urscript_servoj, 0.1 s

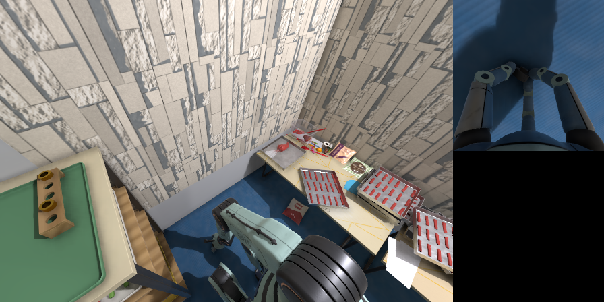R joints 6 111 59 -30 -24 90, 365 -13 26, 31 14 -94, 40 -92 -1, 20, tips 0 -33 151, 10 4 146, -10 5 147. Torso joints 9. Base. Camera 82 154 1256, 49 -48 -73, -69 -72 0
servoj([0.1116, 1.9332, 1.0286, -0.5158, -0.4205, 1.5643])
rq_move(219)
set_thumb([0.000, -0.033, 0.151])
set_index([0.010, 0.004, 0.146])
set_middle([-0.010, 0.005, 0.147])
set_torso([0.009])
set_base([0.000, 0.000, 0.0000])

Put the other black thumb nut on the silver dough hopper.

rq_move(222)
set_thumb([0.000, -0.032, 0.151])
set_index([0.010, 0.003, 0.146])
set_middle([-0.009, 0.004, 0.146])
